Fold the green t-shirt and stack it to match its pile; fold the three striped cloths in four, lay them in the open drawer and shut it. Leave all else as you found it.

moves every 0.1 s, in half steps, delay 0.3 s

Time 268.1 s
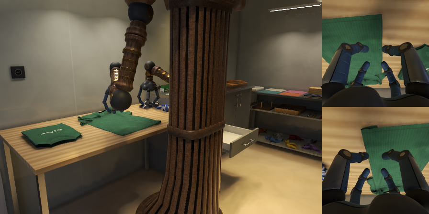C514 R474594679494600506400494498060t500460679i539500679m500539679r460500679e565564634 L421594625494600506501506400060t500540679i540500679m500460679r460500679e451559527

R480502528500500500500 L470502518
R486500520 L475500511
R486502520 L476504510500498503500
R485504524500500500500 L476506513499498502500e578500602
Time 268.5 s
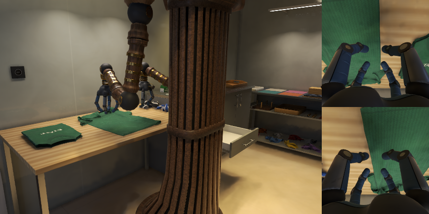C514 R464597693495600504400496499059t500461679i539500679m500539679r460500679e553564642 L406597634497600504501504400059t500539679i540500679m500461679r461500679e459563546

R482506529 L470506518e582492627
R476506534 L463504525497500500500e557480627
R475506536500500500500 L458504524e532474614
R469504540498500499500 L450504526e517468610
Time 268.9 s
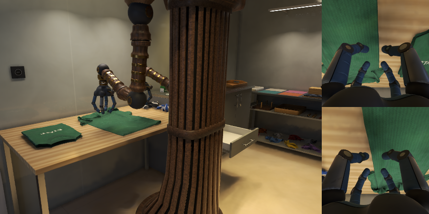C514 R461598697496600504400496498059t500461679i539500679m500539679r460500679e548564645 L400598636497600505501505400058t500539679i539500679m500461679r461500679e470564562

R462506547 L441508532499500502500e504458618
R456508555500500500500i499500500m500499500r501500500 L433508536e485450614
R456510559498500499500 L429508538497500500500e463454594
R454510561 L428508540e448458573
